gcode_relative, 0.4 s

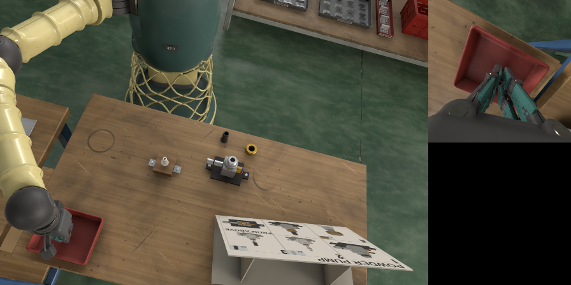R 948 -233 57, 0 0 -100, -5 -100 0, 6. Base. Camera 1119 47 964, -45 12 -88, -1 99 14

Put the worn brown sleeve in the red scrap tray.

G91 G1 X-0.3 Y-0.1 Z-0.5 A0.0 B0.0 C0.0 S46.3
